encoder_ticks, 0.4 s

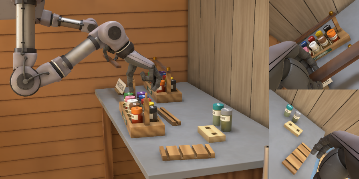R joints -12 12 135 8 -85 9, 385 -300 269, 0 0 -100, 100 0 0, 63, tips 14 8 124, 24 85 125, 5 85 126, -11 40 66, -27 38 59. L joints -15 63 94 58 -40 7, 439 585 227, 0 0 -100, -100 -1 0, 20, tips 15 -29 124, 22 -64 125, 5 -64 125, -12 -43 56, -28 -40 51. Torso joints 654. Base. Camera 49 -1570 588, 23 94 -24, 97 -24 -3
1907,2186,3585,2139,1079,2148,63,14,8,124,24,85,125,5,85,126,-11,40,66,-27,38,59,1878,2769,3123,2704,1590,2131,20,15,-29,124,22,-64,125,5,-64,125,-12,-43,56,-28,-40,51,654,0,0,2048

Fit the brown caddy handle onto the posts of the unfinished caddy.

1906,2201,3585,2147,1082,2157,63,15,8,124,24,85,125,5,85,126,-12,40,66,-27,38,59,1882,2761,3125,2698,1585,2132,5,18,-59,112,21,-48,120,5,-49,119,-12,-42,56,-27,-40,51,654,1,-17,2028
